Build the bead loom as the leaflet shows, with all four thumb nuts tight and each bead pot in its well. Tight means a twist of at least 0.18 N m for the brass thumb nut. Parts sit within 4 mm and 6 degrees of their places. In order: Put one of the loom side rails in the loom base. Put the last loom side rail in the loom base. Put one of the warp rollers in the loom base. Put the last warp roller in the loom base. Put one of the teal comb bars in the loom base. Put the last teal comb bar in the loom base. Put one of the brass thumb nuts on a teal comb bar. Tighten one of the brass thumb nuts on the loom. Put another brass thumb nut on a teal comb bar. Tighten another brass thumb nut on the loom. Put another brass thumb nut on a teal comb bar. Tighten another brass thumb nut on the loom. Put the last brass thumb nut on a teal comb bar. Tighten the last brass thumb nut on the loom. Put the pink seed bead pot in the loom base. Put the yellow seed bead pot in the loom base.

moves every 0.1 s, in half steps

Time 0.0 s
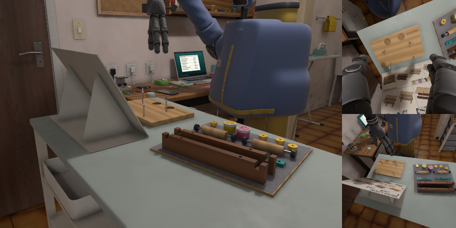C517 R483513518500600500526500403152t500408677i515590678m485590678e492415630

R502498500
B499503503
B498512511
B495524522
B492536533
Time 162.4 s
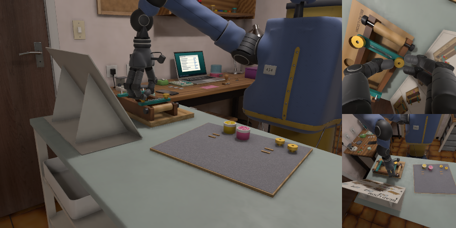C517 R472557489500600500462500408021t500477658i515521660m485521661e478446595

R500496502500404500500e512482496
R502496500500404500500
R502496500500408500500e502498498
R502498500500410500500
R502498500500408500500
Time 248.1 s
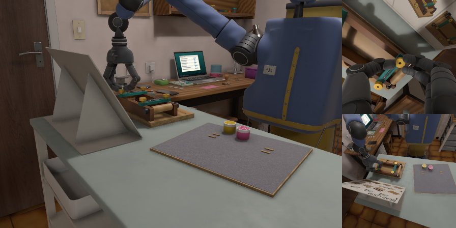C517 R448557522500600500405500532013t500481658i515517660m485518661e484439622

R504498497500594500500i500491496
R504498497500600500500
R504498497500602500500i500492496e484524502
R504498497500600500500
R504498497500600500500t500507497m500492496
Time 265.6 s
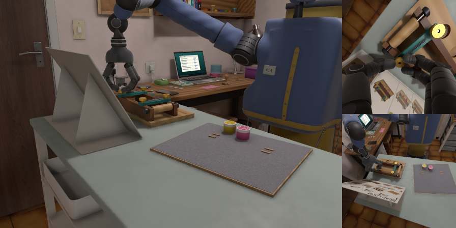C517 R447558522500600500596500473013t500481658i515517660m485516660e475455626

R506496499500594500500e496508503
R506496499500580500500e504492499
R506496499500564500500e512476496
R506496499500548500500
R506496499500538500500e500500502
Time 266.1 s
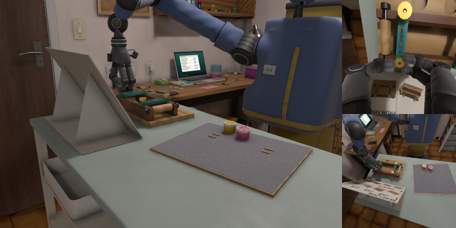C517 R447558522500600500558500418013t500480658i515517660m485516660e476452625

R504496499498534500500
R506496499500532500500
R506496499500532500500
R506496499500534500500
R506496499500534500500e498506502
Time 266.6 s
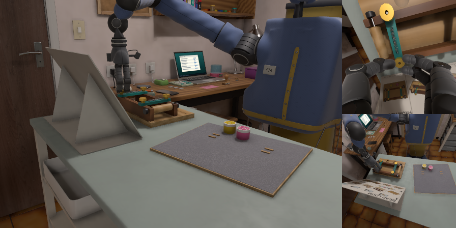C517 R447558523500600500533500406013t500480658i515517660m485516660e476453626

R504496499500532500500
R504496499500532500500
R504496499500530500500
R504498499500524502500
R504498497500516502500
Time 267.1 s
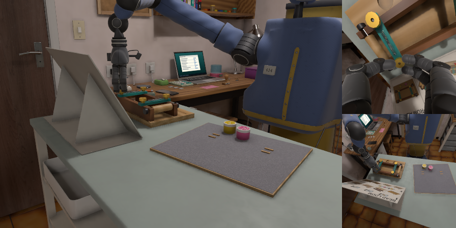C517 R447558523500600500504500400013t500481657i515516660m485517660e475454626

R504498497500512500500
R504498499498512500500
R502498500498512500500
R502498500500510500500
R504498497500512500500t500510496i500493495m500489494
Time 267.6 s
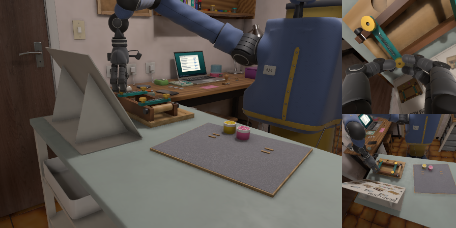C517 R447558523500600500494500400012t500481657i515515660m485517660e475455627

R504498497500512500500e500500498
R504498497500512500500
R504498497500512500500
R504498499500512500500e502494498
R504498499500512500500
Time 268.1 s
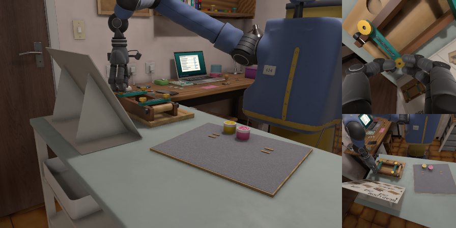C517 R447558523500600500484500401012t500481657i515515660m485517660e476454626

R504498499500512502500e504492497
R504498497500512500500
R504498497500512500500e502494498
R504498497498512500500
R502498500500496500500e494512501
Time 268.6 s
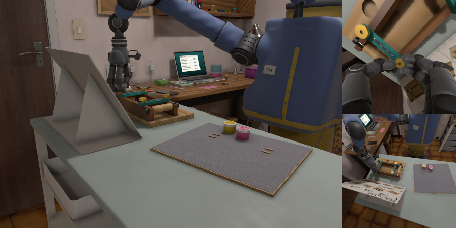C517 R448558523500600500474500404012t500481657i515515660m485517661e477451626

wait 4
Rt500505498i500496497m500494496
R502496500t500499500i500499500m500499500
Rt500498500i500502500m500502500
Rt500497500i500503500m500503500
Rt500496500i500505500m500505500
